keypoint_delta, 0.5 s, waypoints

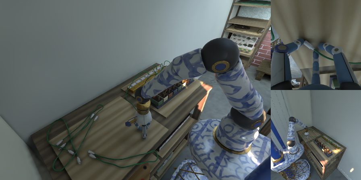R 21 668 484, 0 100 0, -9 0 100, 35, tips 0 -46 148, 14 8 147, -13 7 147. Base. Camera 1537, -2 63 78, 100 3 0

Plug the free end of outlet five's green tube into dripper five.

R500501501499501510501500491t500499497i493496500m506497500 B500500500
